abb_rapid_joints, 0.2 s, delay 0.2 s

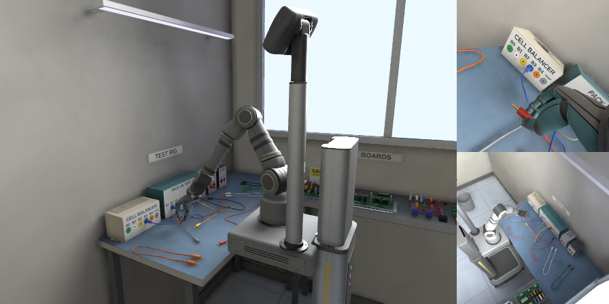R joints 21 26 31 129 -126 13 127, 467 77 62, -3 8 -100, 100 2 -3, 6, tips 13 30 104, 17 49 105, 3 48 104. Torso joints 577. Base. Camera -328 995 625, 50 -84 -22, -86 -51 -2
MoveAbsJ [21.3,25.9,31.3,128.8,-126.0,12.9,126.8], vmax, fine, tool0;
g_MoveTo 6.3;
Set_thumb [12.8,29.7,104.1];
Set_index [17.4,49.3,105.4];
Set_middle [3.3,48.1,104.4];
Set_torso [577.0];
Set_base [0.0,0.0,0.0];

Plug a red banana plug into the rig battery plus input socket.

MoveAbsJ [9.6,7.9,21.9,130.6,-62.6,17.7,80.0], vmax, fine, tool0;
g_MoveTo 0.0;
Set_thumb [15.2,49.7,95.9];
Set_index [17.2,35.5,99.4];
Set_middle [3.7,42.8,101.9];
Set_base [0.1,0.0,0.0];
